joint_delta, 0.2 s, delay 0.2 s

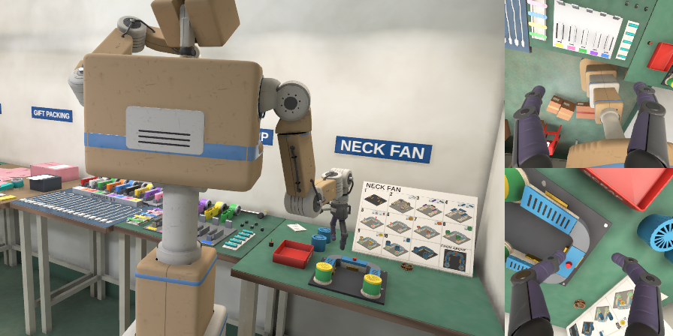R joints 9 9 26 90 0 -100 -43, 337 -476 91, 1 -8 -100, 96 26 -1, 67, tips 0 -42 146, 0 42 147. L joints 132 5 -112 85 -77 42 -104, 393 117 458, 0 0 -100, 0 -100 0, 126, tips 0 75 146, 0 -74 147. Torso joints 661. Base. Camera -875 -324 558, 97 14 -18, 16 -99 7

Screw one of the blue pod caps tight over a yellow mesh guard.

R670510402270514553570501t500500500i500500500 L500500501502500500501500
